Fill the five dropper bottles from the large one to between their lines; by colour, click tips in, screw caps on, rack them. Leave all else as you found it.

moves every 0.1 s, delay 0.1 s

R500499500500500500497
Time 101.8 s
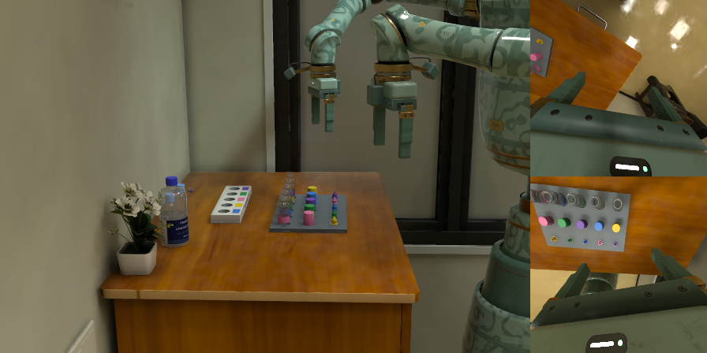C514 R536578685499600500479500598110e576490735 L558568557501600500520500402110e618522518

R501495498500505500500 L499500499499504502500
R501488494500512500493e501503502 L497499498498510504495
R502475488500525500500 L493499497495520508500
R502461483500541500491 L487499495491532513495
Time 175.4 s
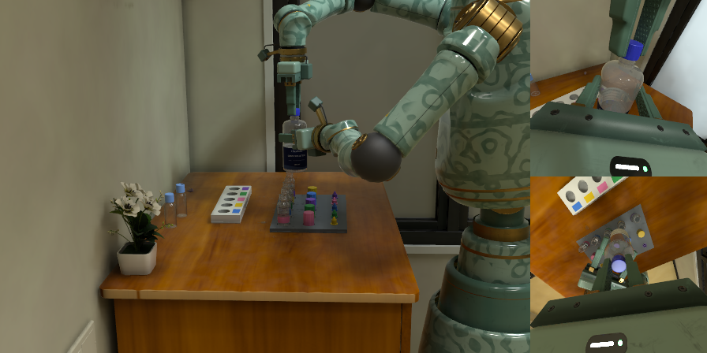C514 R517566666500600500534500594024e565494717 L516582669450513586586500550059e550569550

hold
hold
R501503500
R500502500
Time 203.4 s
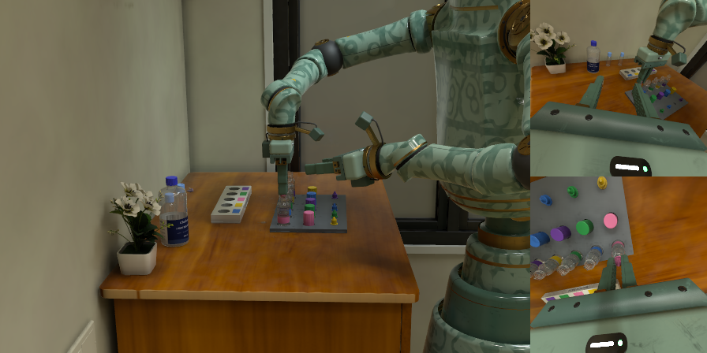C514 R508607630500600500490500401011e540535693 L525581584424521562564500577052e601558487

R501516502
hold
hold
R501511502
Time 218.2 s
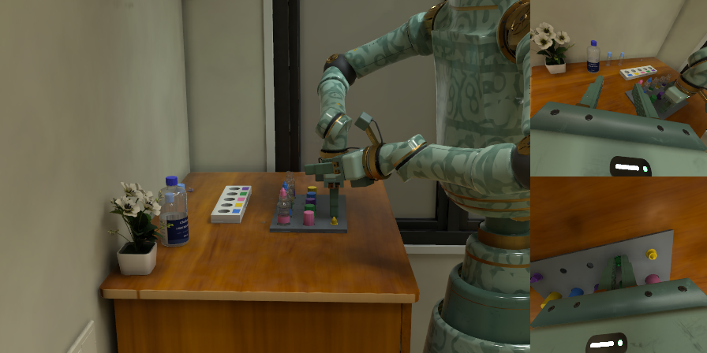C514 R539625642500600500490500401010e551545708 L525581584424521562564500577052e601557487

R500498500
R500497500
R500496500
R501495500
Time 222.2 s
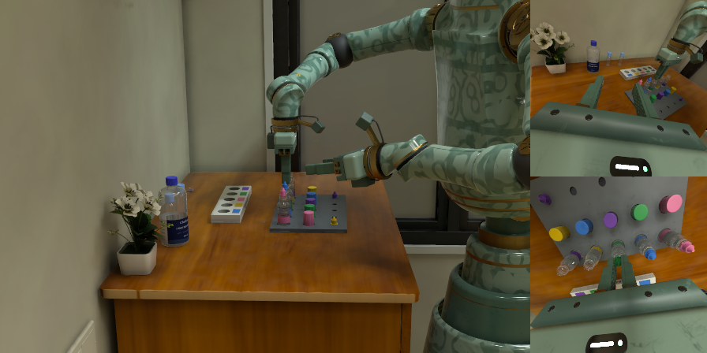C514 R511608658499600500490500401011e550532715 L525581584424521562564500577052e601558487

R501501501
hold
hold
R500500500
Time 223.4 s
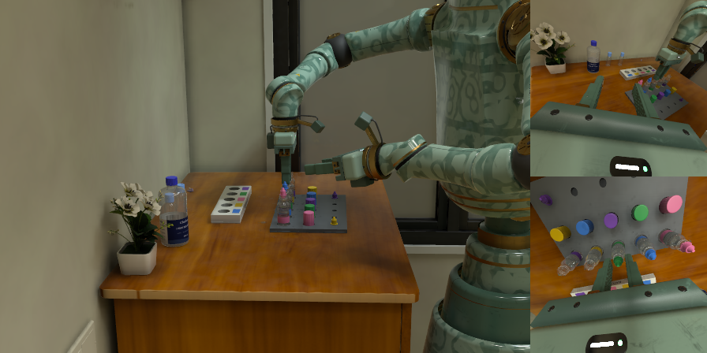C514 R511607657500600500490500401024e550531715 L525581584424521562564500577052e601557487

R519486480
R528489470
R533500463
R536515460
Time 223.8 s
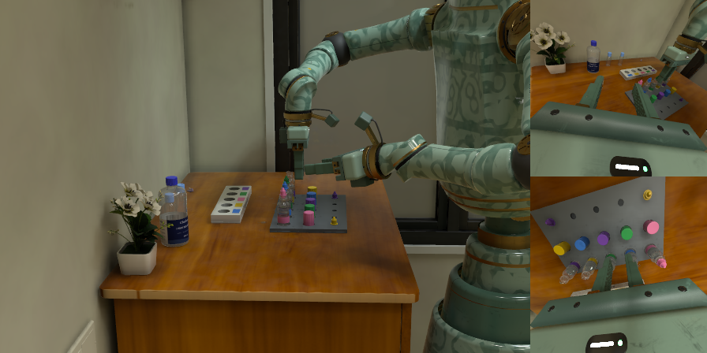C514 R522603646500600500490500401024e547532711 L525581584424521562564500577052e601557487

R537529461
R535538463
R527534471
R518524481
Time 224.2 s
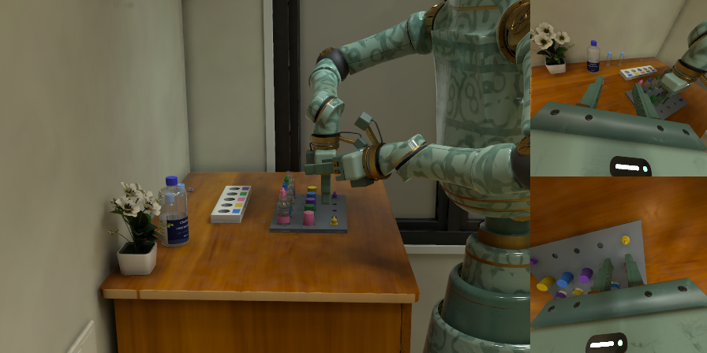C514 R536617630500600501490501401024e545543699 L525581584424521562563500577052e601557487

R508511491
R503504498
hold
hold
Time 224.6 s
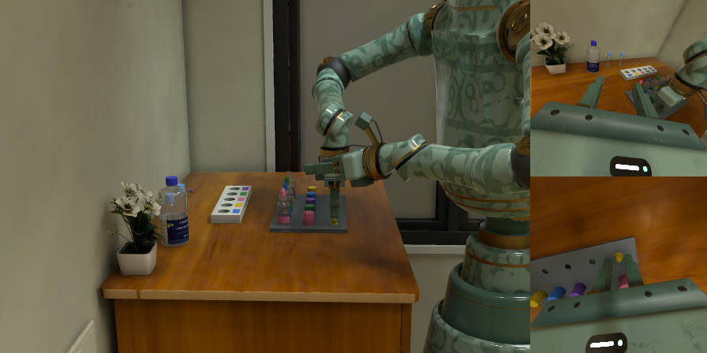C514 R538620628500600500490500401024e545546696 L525581584424521562564500577052e601557487

R500499500
hold
hold
R500502500
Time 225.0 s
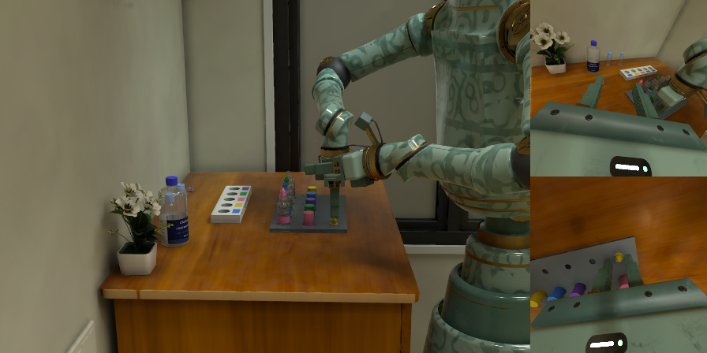C514 R538620628500600500490500401024e545546697 L525581584424521562564500577052e601557487

R500504500
R500507500
R499509500
R500508500
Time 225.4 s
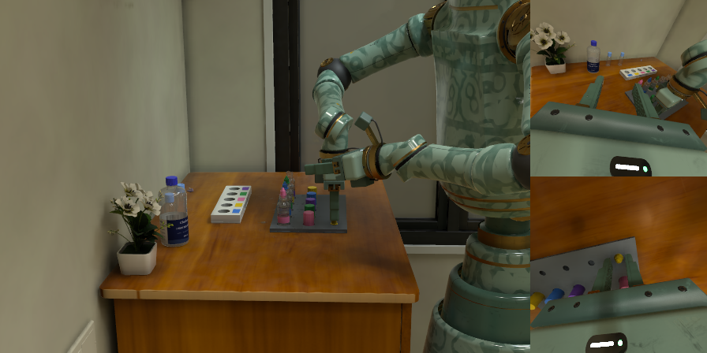C514 R537623628500600500490500401024e546547696 L525581584424521562564500577052e601557487

R500505500
R500503500
hold
hold
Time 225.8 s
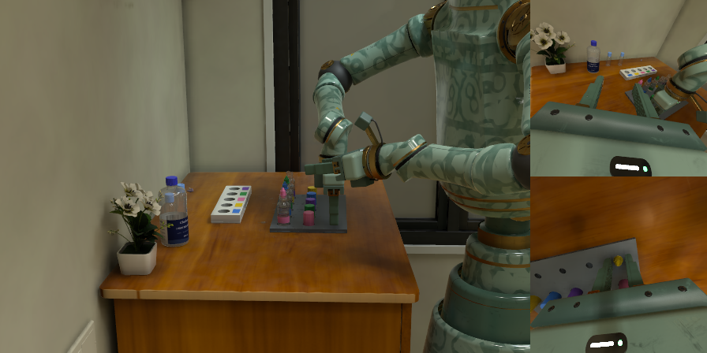C514 R537625628500600500490500401024e546548696 L525581584424521562564500577052e601557487

R500499500500500500485
hold
hold
R501499500500500500497
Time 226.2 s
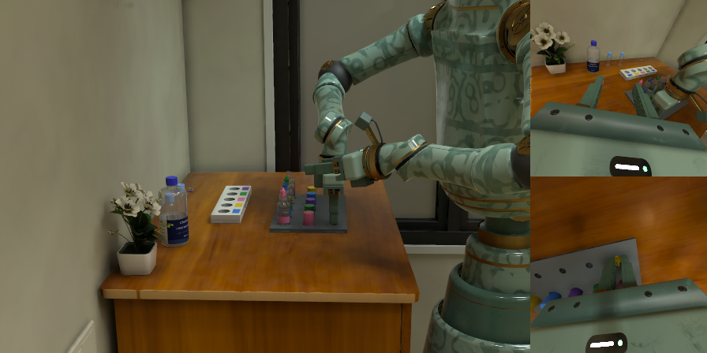C514 R537625628500600500490500401011e546548696 L525581584424521562564500577052e601557487

hold
R500500500500500500497
R500500500500500500497
R500500500500500500497
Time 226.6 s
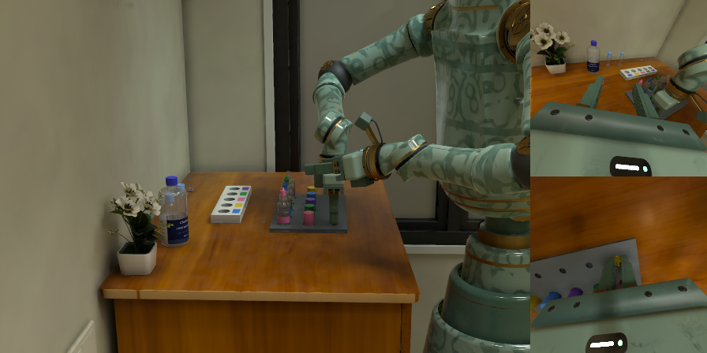C514 R537625628500600500490500401011e546548696 L525581584424521562564500577052e601557487

R500500500500500500497
R501499500500500500497
R501498500500500500497
R500497501500500500497
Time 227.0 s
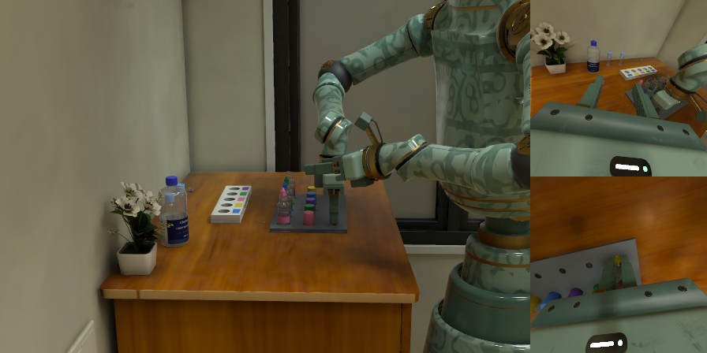C514 R537625627500600500490500401011e546548696 L525581584424521562564500577052e601557487

R500496501500500500497
R500495500500500500497
R500489500500500500497
R499481501500500500497
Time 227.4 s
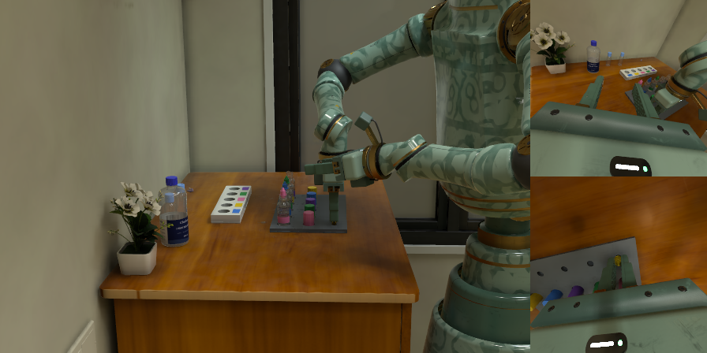C514 R537623628500600500490500401011e546547696 L525581584424521562564500577052e601557487

R495466508500500500497
R489455519500500500497
R480459534500500500497
R473471547500500500504
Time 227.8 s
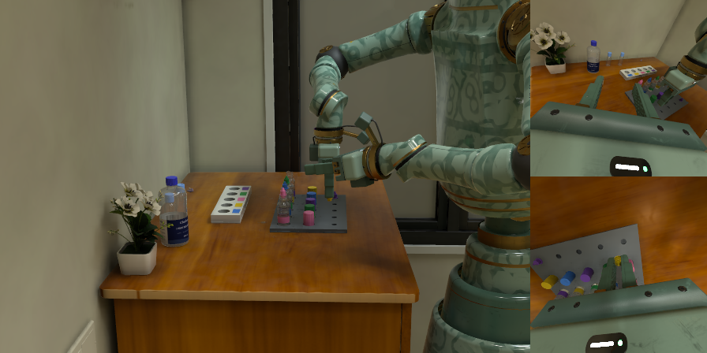C514 R533606636500600500490500401011e545536705 L525581584424521562564500577052e601557487

R468485555
R467495557
R467499555
R470501551
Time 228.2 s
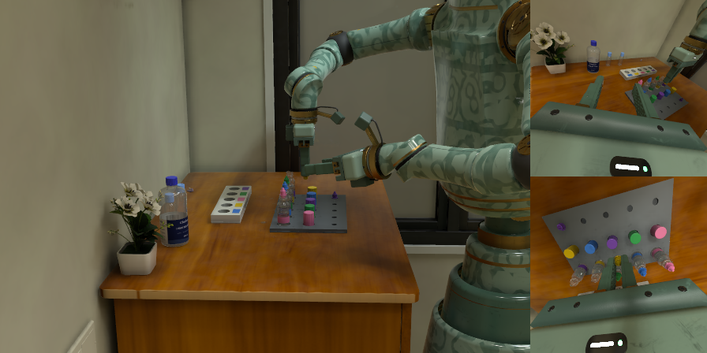C514 R519602660500600499490500401011e554529720 L525581584424521562564500577052e601557487

R478504539
R486506525
R494505512
hold
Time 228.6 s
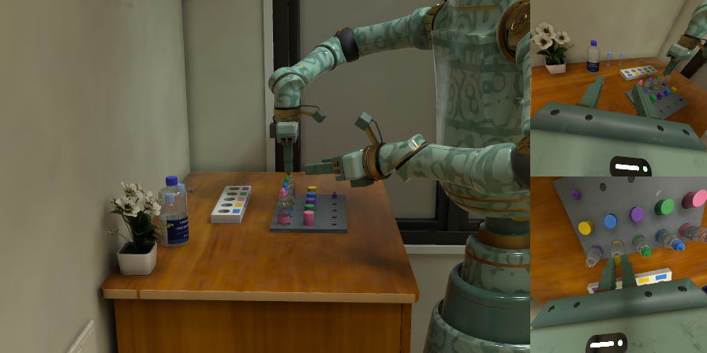C514 R512604672500600500490500401011e557529724 L525581584424521562564500577052e601557487

hold
hold
R500499500
hold
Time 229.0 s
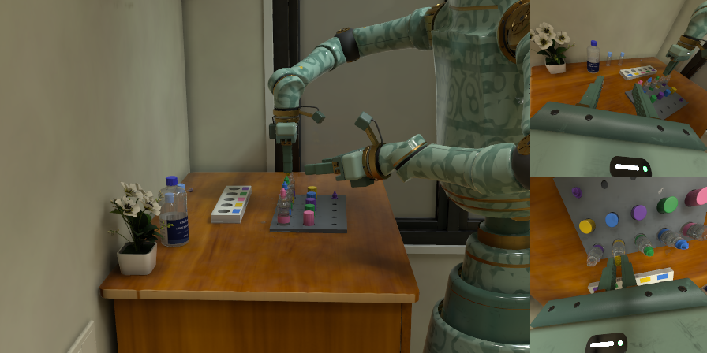C514 R512604672500600500490500401011e557529724 L525581584424521562564500577052e601557487

hold
hold
R501502500
R501504500
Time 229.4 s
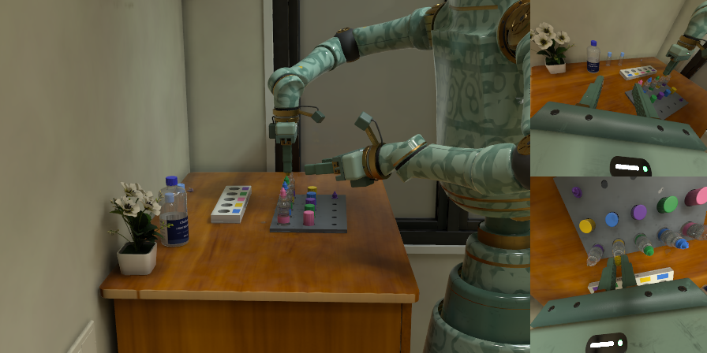C514 R512604672500600500490500401011e557529724 L525581584424521562564500577052e601557487

R500505500
R500505500
hold
hold
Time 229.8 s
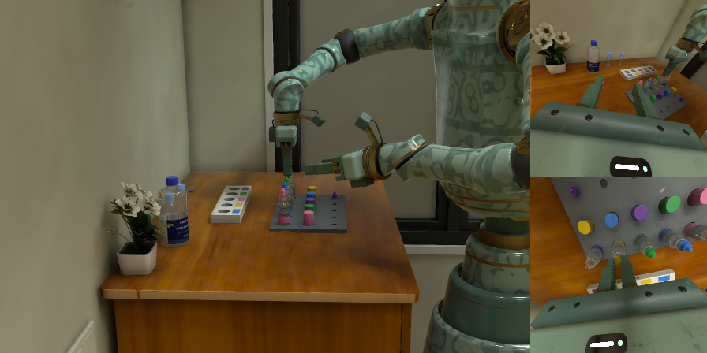C514 R512606672500600500490500401011e557530724 L525581584424521562564500577052e601557487

hold
R500502500
R500505500
R500508500
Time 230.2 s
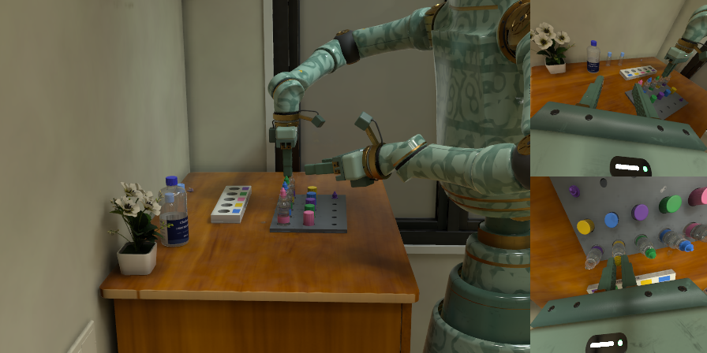C514 R512607672500600500490500401011e557530724 L525581584424521562564500577052e601557487

R501511500
R502514500
R502516501
hold
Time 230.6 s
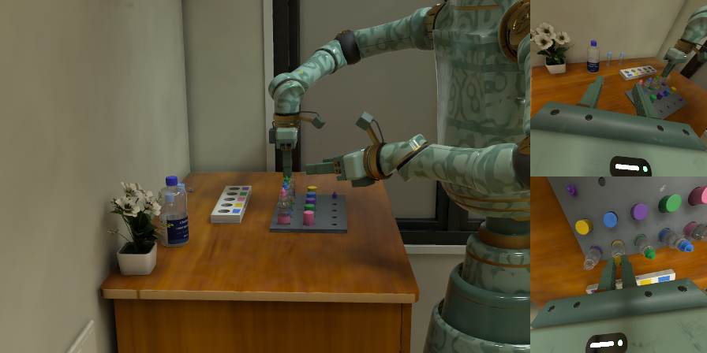C514 R512608672499600500490500401011e557531723 L525581584424521562564500577052e601557487

hold
R502510501
R502507501
R501503501
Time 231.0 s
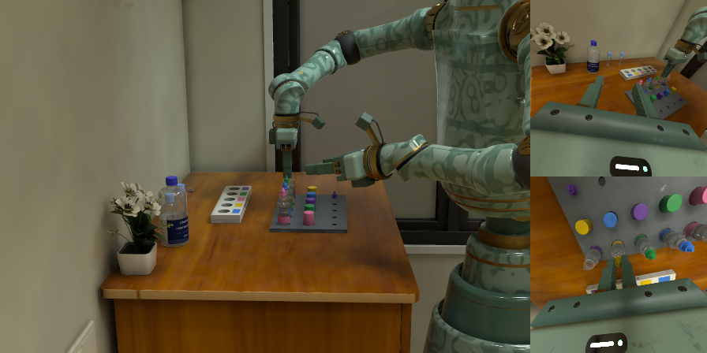C514 R512608672499600500490500401011e557531723 L525581584424521562564500577052e601558487

R501500501
hold
R501500500
hold
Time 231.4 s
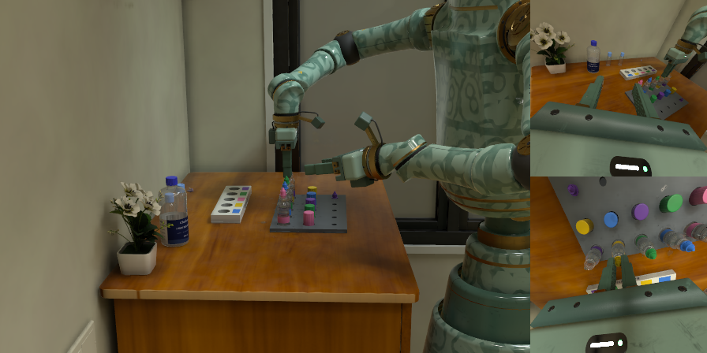C514 R512607672500600500490500401011e557530724 L525581584424521562563500577052e601557487

hold
R501500500500500500513
hold
hold
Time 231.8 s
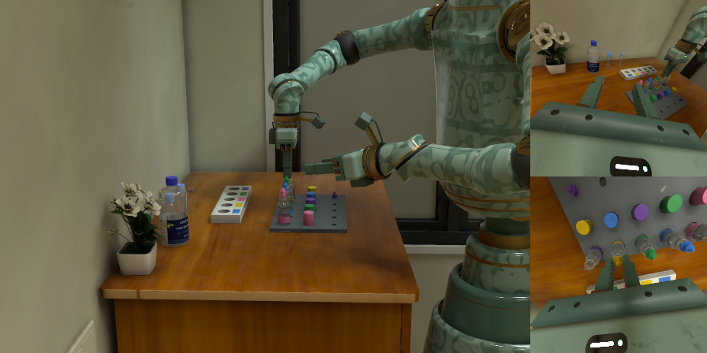C514 R512608672500600500490500401024e557530724 L525581584424521562564500577052e601557487

hold
R503496501
R508489503
R518485506
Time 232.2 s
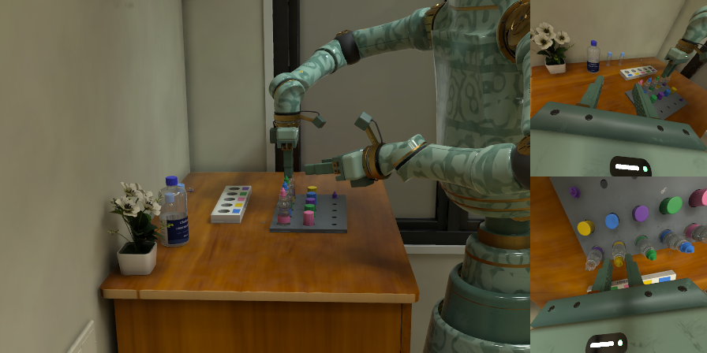C514 R514606672500600500490500401024e559529725 L525581584424521562564500577052e601557487

R529486510e517488518
R537496513
R541511514
R542525515
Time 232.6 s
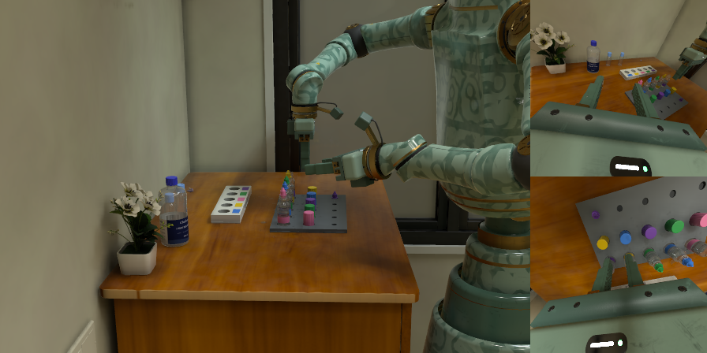C514 R528604677499600500490500401024e568527733 L525581584424521562564500577052e601558487

R540537514
R533536511
R523526507
R513514504
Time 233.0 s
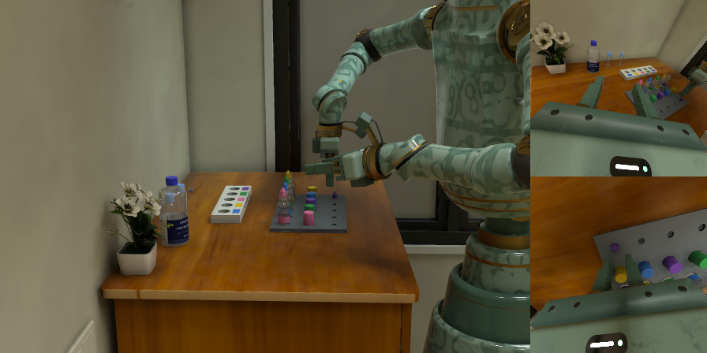C514 R542619682500600500490500401024e575531737 L525581584424521562564500577052e601557487

R505506502
hold
hold
hold
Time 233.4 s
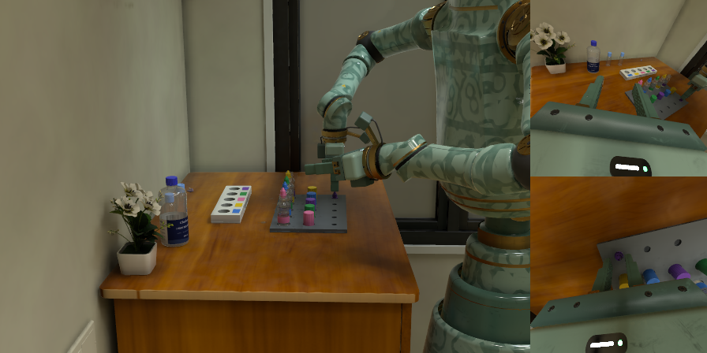C514 R543620682500600500490500401024e576531737 L525581584424521562564500577052e601557487

hold
hold
hold
R501502500
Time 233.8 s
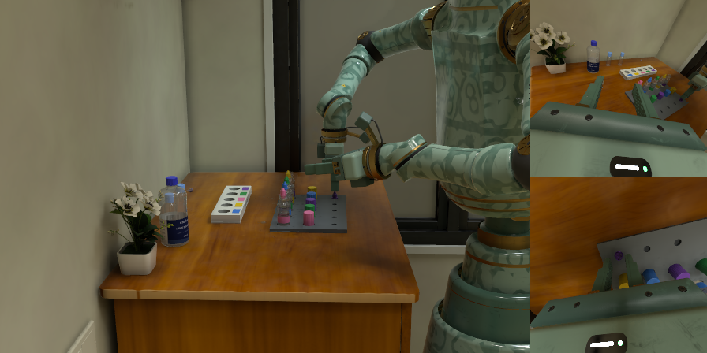C514 R543620682500600500490500401024e576531737 L525581584424521562564500577052e601558487

R501505500
R500508500
R500509500
R501508500
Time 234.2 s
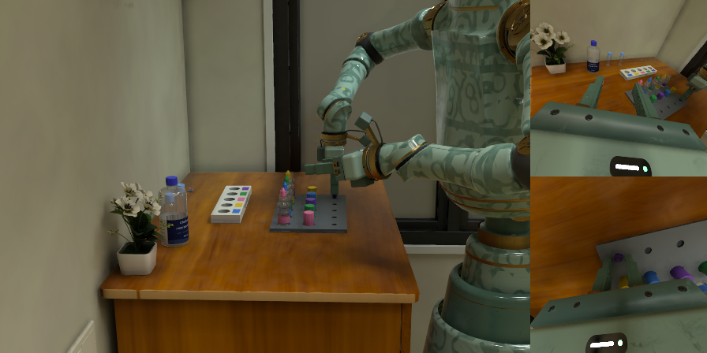C514 R543623682500600500490500401024e575533736 L525581584424521562564500577052e601558487

R500506500
R500503499
hold
hold
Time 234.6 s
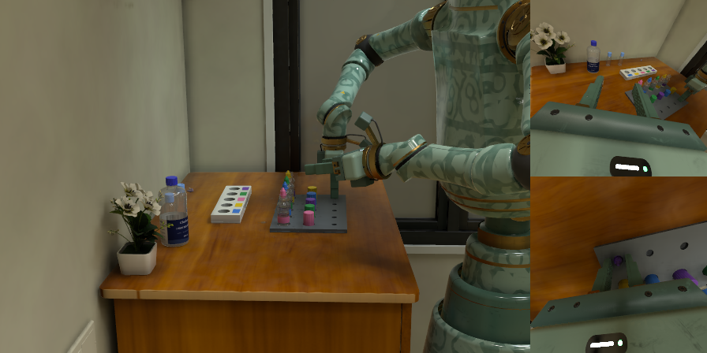C514 R543625682500600500490500401024e575534736 L525581584424521562564500577052e601558487

R501499500500500500485
hold
hold
R500500500500500500496
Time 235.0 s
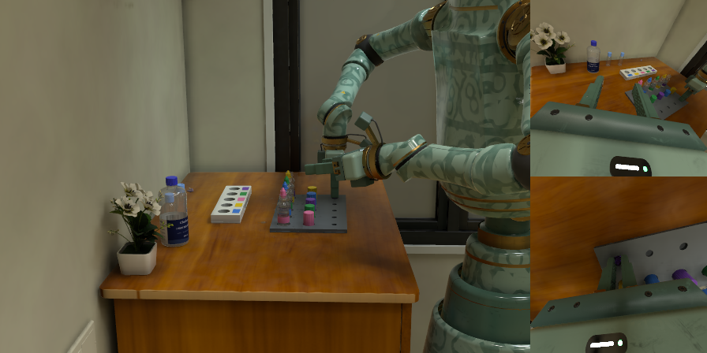C514 R543625682500600500490500401011e575534736 L525581584424521562564500577052e601558487

hold
hold
hold
hold
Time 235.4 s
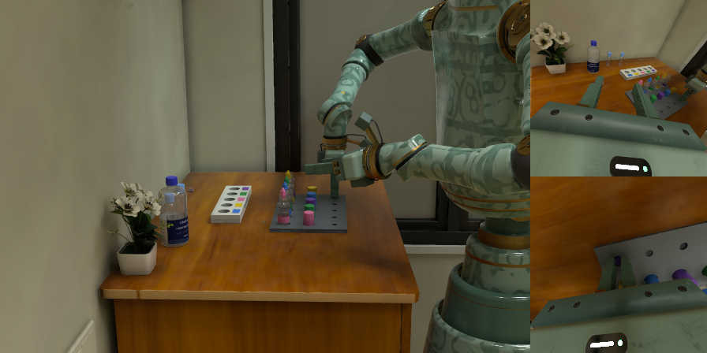C514 R543625682500600500490500401011e575534736 L525581584424521562564500577052e601558487

R500499500
R500497500
R500496500
R500495500
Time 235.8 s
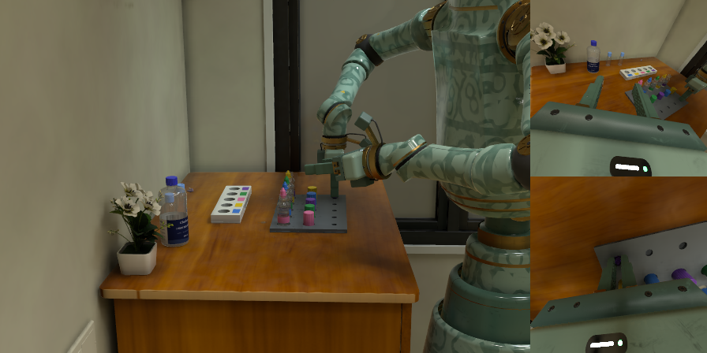C514 R543624682500600500490500401011e575533736 L525581584424521562564500577052e601558487

R500491500
R499484501
R494470501
R485460501
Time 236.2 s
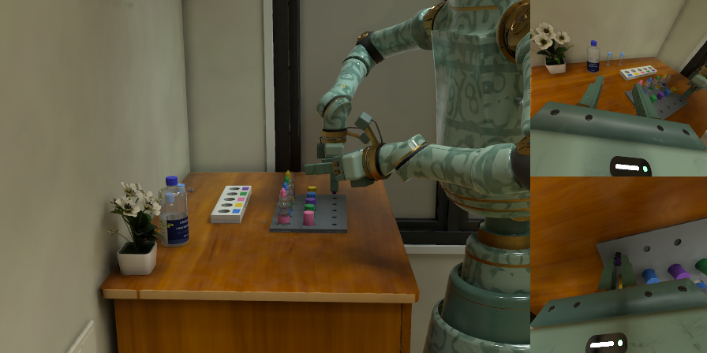C514 R542616683499600500490500401011e577530738 L525581584424521562564500577052e601558487

R470460502
R456468504e483487493
R448480505
R449492505
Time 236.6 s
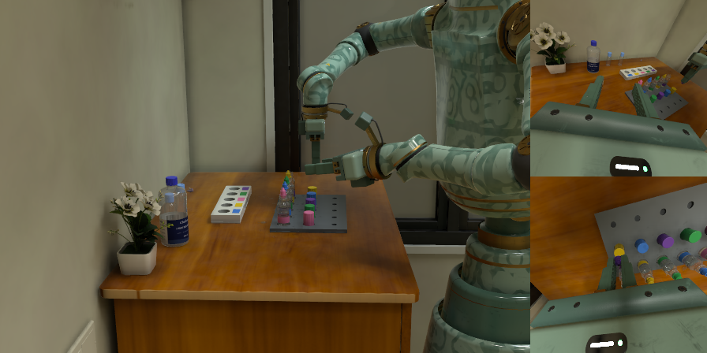C514 R525603684500600500490500401011e571525735 L525581584424521562563500577052e601558487

R462502503
R476506502
R489505501
hold
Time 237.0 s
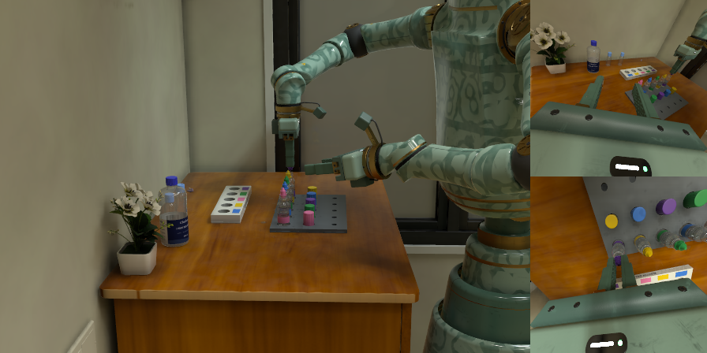C514 R514604685500600500490500401011e565526731 L525581584424521562563500577052e601558487

hold
hold
hold
hold
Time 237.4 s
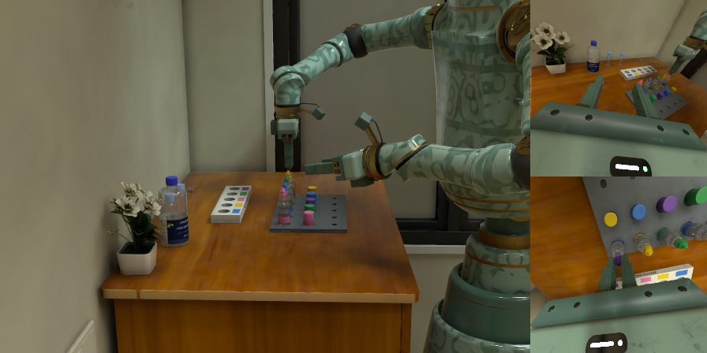C514 R513604685500600500490500401011e564526731 L525581584424521562564500577052e601558487

hold
R501501501
R502502501
R502503501
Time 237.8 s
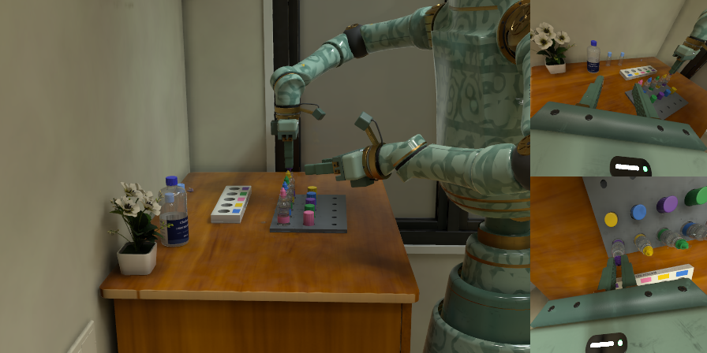C514 R514605685500600500490500401011e565527731 L525581584424521562564500577052e601558487

R501504500
R501504500
R501503500
hold
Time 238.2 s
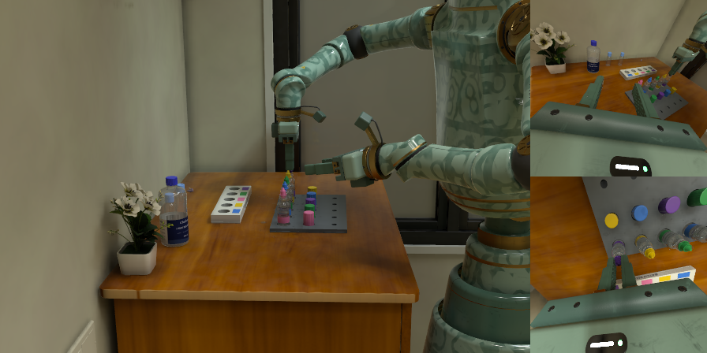C514 R514606686500600500490500401011e565527731 L525581584424521562564500577052e601558487

hold
R500500500
hold
hold
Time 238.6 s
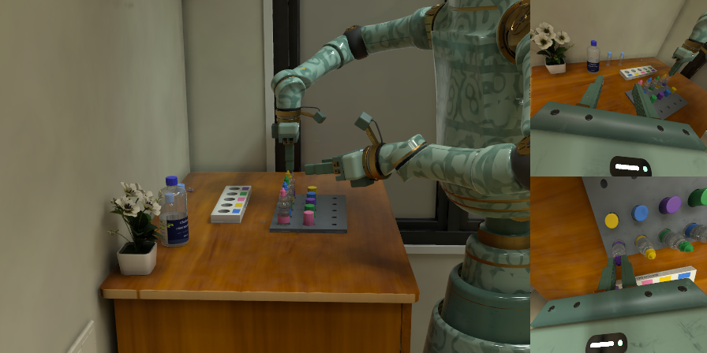C514 R514607686500600500490500401011e565527731 L525581584424521562564500577052e601558487

R501502500
R501504500
R501508500
R501513501
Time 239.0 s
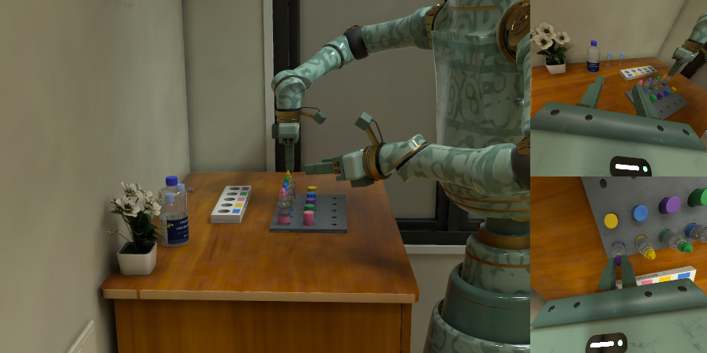C514 R514607685500600500490500401011e565528731 L525581584424521562564500577052e601558487

R501515501
R501517501
hold
R502514502500500499504
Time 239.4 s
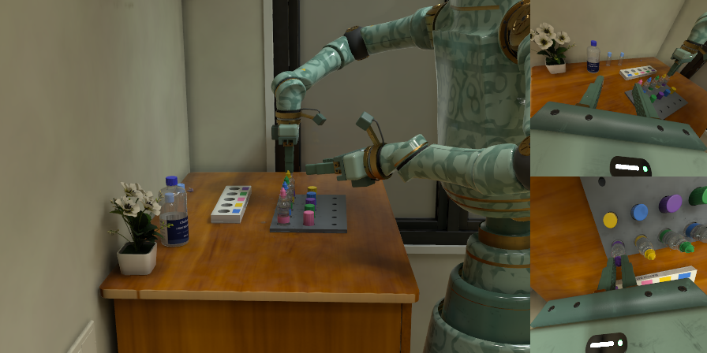C514 R513608685499600500490500401011e564528730 L525581584424521562564500577052e601558487

R502511502
R502508501
R502504501
R502501501
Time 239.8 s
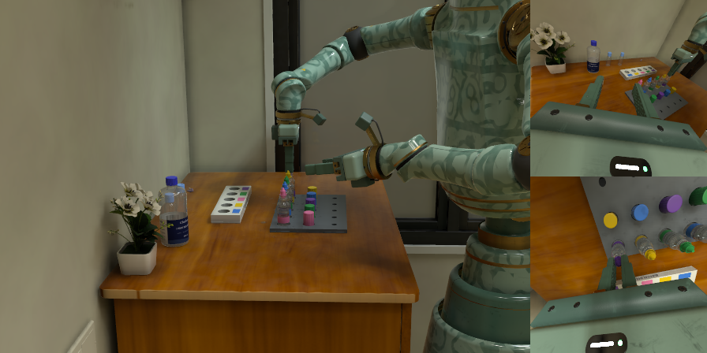C514 R514608685499600500490500401011e565528731 L525581584424521562563500577052e601558487

hold
hold
R501501500500500499513
hold
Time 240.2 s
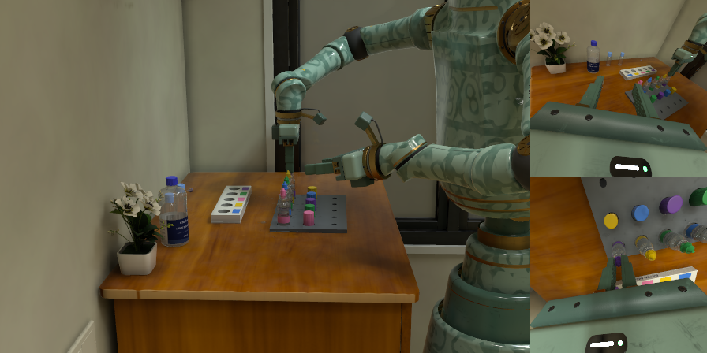C514 R514608685500600500490500401012e565528731 L525581584424521562564500577052e601558487

hold
hold
R500498500
R500492500
